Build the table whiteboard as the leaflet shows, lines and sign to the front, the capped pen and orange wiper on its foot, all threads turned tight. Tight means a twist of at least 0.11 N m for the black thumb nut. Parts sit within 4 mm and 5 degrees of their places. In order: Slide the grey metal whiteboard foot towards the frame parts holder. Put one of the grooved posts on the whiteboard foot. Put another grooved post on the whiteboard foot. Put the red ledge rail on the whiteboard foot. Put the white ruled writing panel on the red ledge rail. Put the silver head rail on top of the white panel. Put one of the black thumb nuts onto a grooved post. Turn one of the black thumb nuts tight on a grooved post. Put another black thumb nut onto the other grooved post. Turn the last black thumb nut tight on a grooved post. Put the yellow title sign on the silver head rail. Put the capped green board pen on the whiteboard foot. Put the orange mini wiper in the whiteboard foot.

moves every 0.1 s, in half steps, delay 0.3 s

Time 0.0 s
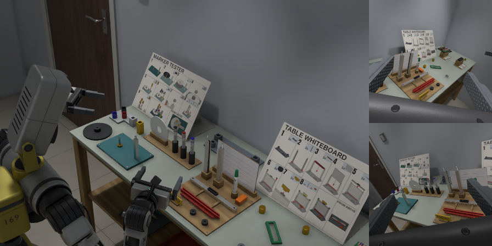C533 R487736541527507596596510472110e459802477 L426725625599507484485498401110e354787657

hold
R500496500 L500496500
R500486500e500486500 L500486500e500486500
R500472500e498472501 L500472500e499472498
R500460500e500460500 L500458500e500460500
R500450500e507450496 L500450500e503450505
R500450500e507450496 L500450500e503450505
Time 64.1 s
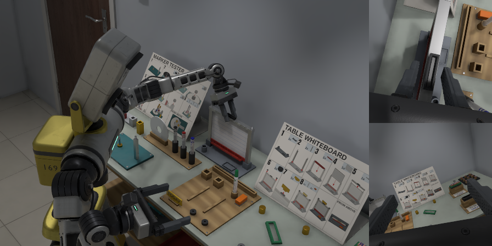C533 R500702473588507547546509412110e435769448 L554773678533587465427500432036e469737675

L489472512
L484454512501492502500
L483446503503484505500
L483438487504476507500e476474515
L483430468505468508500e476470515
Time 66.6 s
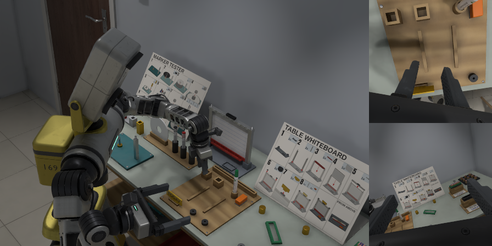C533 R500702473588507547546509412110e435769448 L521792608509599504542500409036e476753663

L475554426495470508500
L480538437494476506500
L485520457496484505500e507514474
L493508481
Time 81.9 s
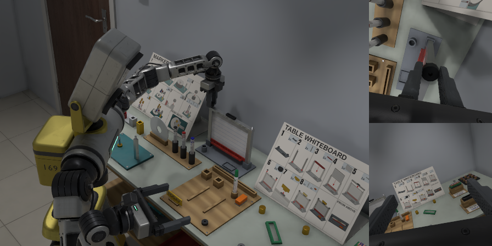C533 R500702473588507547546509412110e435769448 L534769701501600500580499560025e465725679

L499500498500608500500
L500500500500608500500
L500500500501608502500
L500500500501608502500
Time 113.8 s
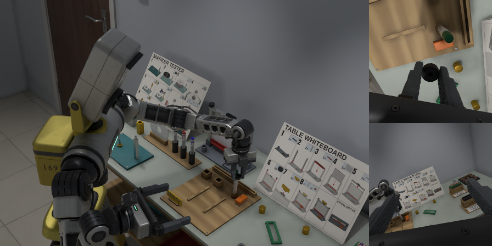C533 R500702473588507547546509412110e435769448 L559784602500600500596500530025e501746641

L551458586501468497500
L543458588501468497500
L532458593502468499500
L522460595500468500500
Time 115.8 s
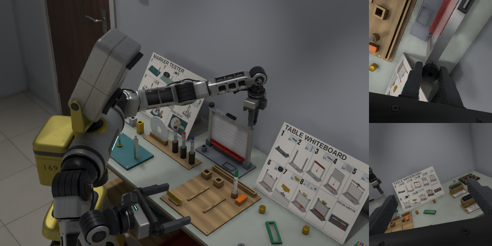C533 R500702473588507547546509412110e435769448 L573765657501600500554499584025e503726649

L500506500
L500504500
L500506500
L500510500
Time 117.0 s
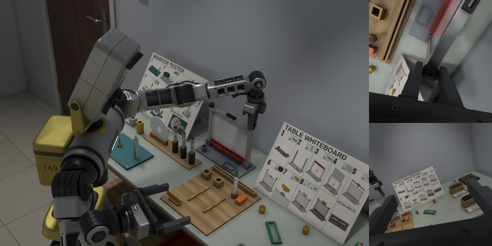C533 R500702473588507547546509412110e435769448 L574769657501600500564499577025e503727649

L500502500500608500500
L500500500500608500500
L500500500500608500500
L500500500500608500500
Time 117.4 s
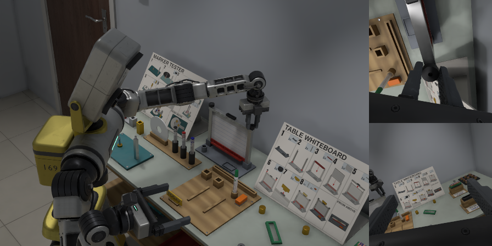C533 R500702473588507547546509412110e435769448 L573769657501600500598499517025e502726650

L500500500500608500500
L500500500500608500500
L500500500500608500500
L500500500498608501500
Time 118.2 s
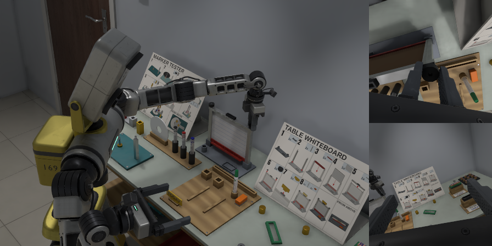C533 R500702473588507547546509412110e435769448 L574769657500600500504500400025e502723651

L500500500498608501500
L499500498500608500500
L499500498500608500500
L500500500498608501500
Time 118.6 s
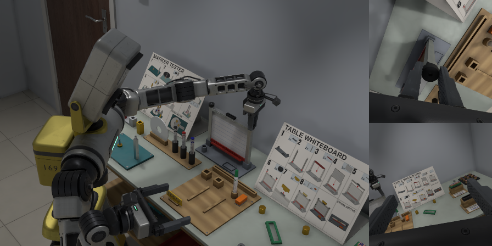C533 R500702473588507547546509412110e435769448 L574769658499600500431500428025e503723650

L500500500498608501500
L499500498498608501500
L498500501498608501500
L498500501500608500500
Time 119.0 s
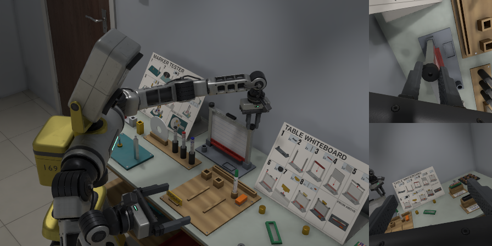C533 R500702473588507547546509412110e435769448 L574769657500600500400500500025e502722651

L500500500500608500500
L500500500500602500500
L500500500500564500500
hold
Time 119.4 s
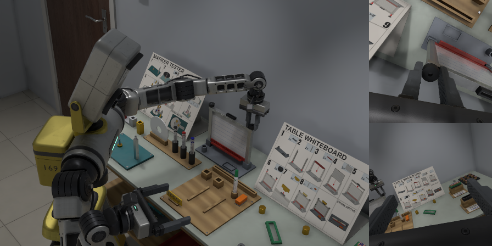C533 R500702473588507547546509412110e435769448 L574769657500600500431500572025e502722652

L500500500500504500500
hold
hold
L500500500500500500510
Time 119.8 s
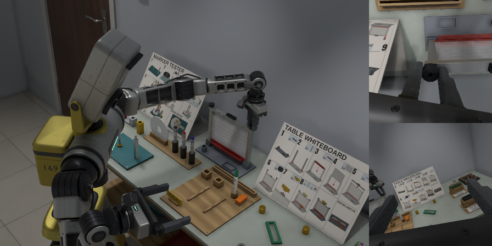C533 R500702473588507547546509412110e435769448 L574769657500600500454500589025e502721652

L500500500500500500508
hold
hold
L500500500500492500500
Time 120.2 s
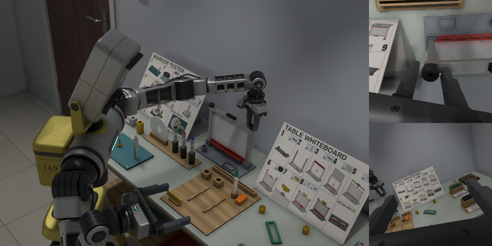C533 R500702473588507547546509412110e435769448 L574769657500600500454500589034e502721652

L500500500500454500500
L500500500500416500500
L500500500500396500500
L500500500500392500500
L499500498500392500500
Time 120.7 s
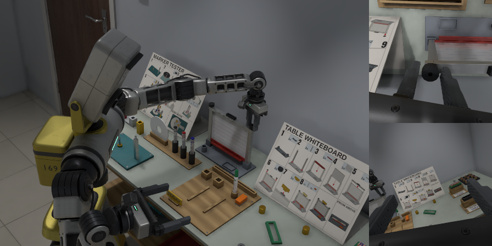C533 R500702473588507547546509412110e435769448 L574769658500600500435500576033e502721652

L499500498500392500500
L500500500500392500500
L501500502500392500500
L500500500500392500500e500512496
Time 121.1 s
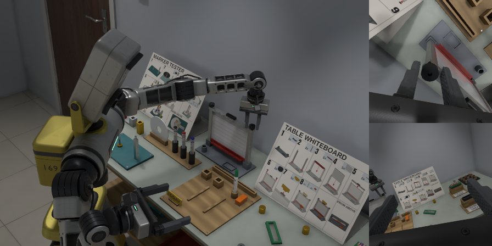C533 R500702473588507547546509412110e435769448 L573769657500600500400500507033e502722651

L500500500500392500500
L500500500500392500500
L500500500500392500500
L500500500500392500500
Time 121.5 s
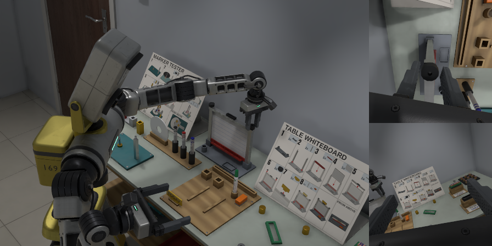C533 R500702473588507547546510412110e435769448 L573769657500600500426499433033e502724651

L500500500500392500500
L500500500500392500500
L500500500500392500500
L500500500500392500500
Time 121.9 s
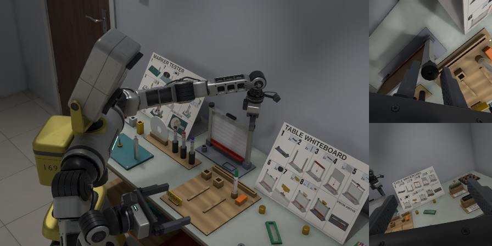C533 R500702473588507547546510412110e435769448 L573769657500600499487499401033e502724651

L502500499500392500500
L502500499500392500500
L500500500500392500500
L500500500500392500500
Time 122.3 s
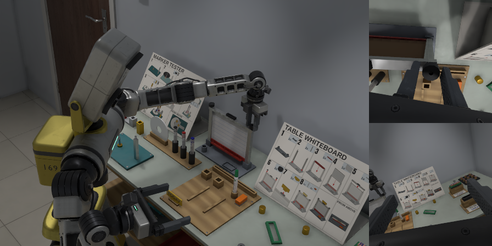C533 R500702473588507547546509412110e435769448 L573769657501600499570499429033e502725650

L500500500500392500500
L500500500500392500500
L500500500498392501500
L500500500498392501500
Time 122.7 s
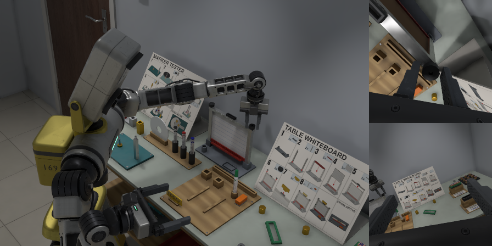C533 R500702473588507547546509412110e435769448 L574769657501600500600499502033e502726650

L500500500500400500500
L500500500500438500500
L500500500500476500500
hold
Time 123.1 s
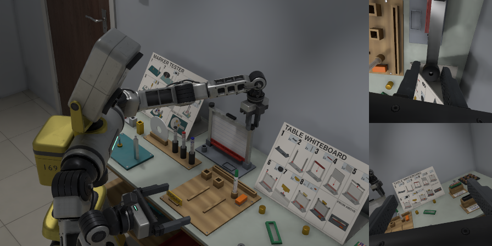C533 R500702473588507547546509412110e435769448 L574769657500600500569500573033e503727649

hold
L498500501500502500489
hold
hold
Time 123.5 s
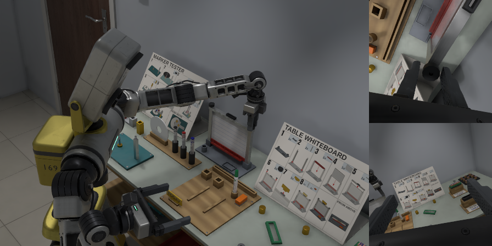C533 R500702473588507547546509412110e435769448 L574769657500600500553500585033e503727649

L500500500
L500500500500508500495
L500500500500544500500
L500500500500584500500e502500499
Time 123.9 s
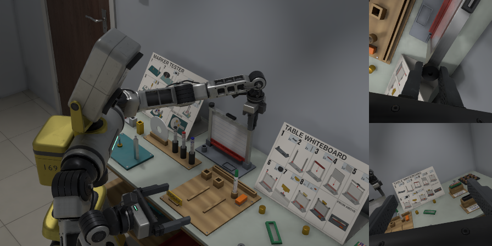C533 R500702473588507547546509412110e435769448 L574769657501600500554500584025e503727650

L500500500500604500500
L500500500500608500500
L500500500500608500500
L500500500500608500500
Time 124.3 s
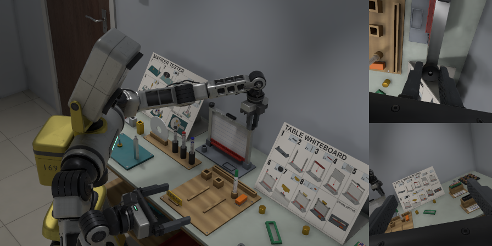C533 R500702473588507547546510412110e435769448 L574769657500600500589500546025e503727650

L500500500500608500500
L500500500500608500500
L500500500500608500500
L500500500500608500500
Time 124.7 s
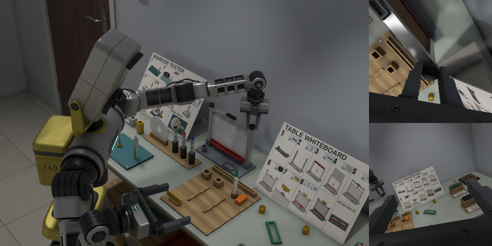C533 R500702473588507547546509412110e435769448 L574769657500600500595500468025e503725650

L499500498500608500500
L499500498500608500500
L500500500500608500500
L500500500498608501500
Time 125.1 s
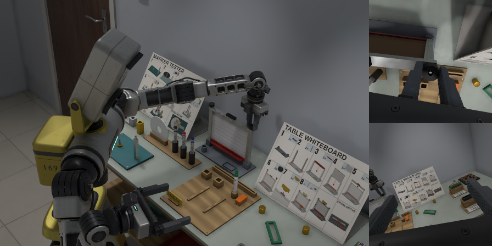C533 R500702473588507547546509412110e435769448 L574769657500600500543500410025e502724651

L500500500498608501500
L499500498500608500500
L499500498500608500500
L500500500498608501500
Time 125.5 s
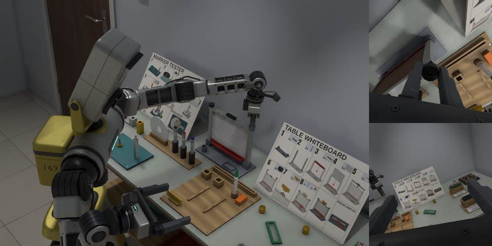C533 R500702473588507547546509412110e435769448 L574769657500600500464500407025e502723651

L500500500498608501500
L500500500500608500500
L498500501500608500500
L500500500500608500500
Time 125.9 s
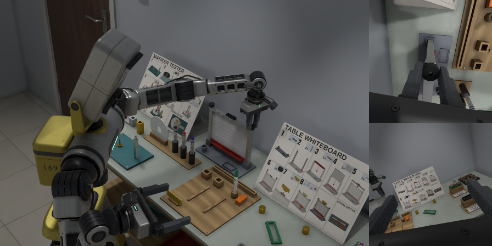C533 R500702473588507547546509412110e435769448 L574769657500600500408500461025e502722651

L500500500501610502500
L499498498501610502500e501504497
L499498498500608500500
L500498500500600500500
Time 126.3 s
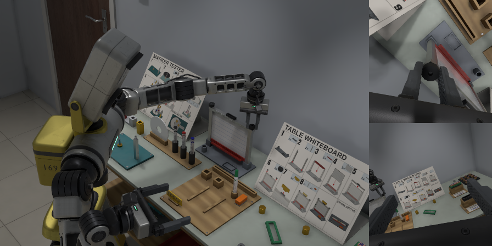C533 R500702473588507547546509412110e435769448 L574769658500600500405500530025e502722652

L500498500501564502500
hold
hold
L498500501500500500500
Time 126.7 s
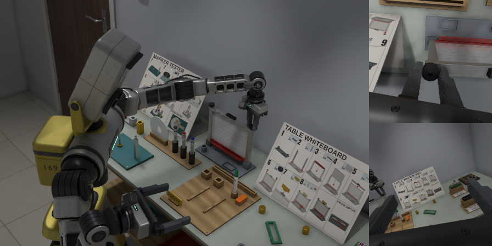C533 R500702473588507547546509412110e435769448 L574769658500600500450500587025e502722652

hold
hold
L500500500500500500510
L500500500500500500508
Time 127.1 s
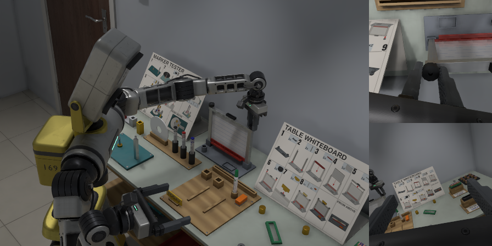C533 R500702473588507547546509412110e435769448 L574769657500600501454500589025e502722652

hold
hold
L500500500500492500500
L500500500500454500500
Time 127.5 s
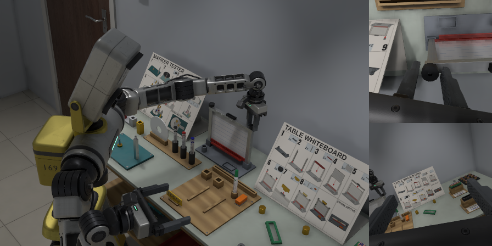C533 R500702473588507547546509412110e435769448 L574769657500600500454500589033e502722652

L500500500500416500500
L500500500500396500500
L500500500500392500500
L500500500498392501500
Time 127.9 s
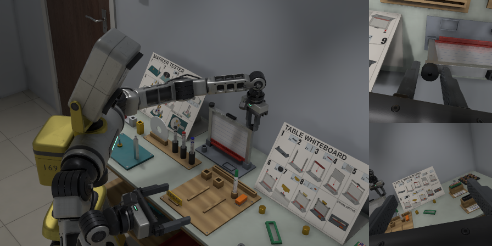C533 R500702473588507547546509412110e435769448 L574769657500600501428500570033e502722652

L500500500498392501500
L500500500500392500500
L500500500502392499500
L500500500500392500500
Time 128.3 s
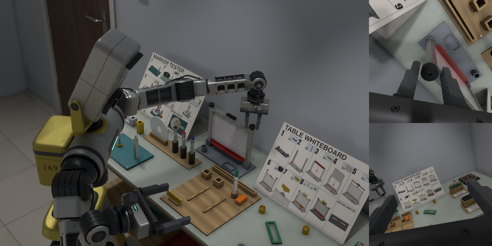C533 R500702473588507547546510412110e435769448 L574769657499600500400499497033e503722651

L500500500500392500500
L500500500500392500500
L500500500500392500500
L500500500500392500500
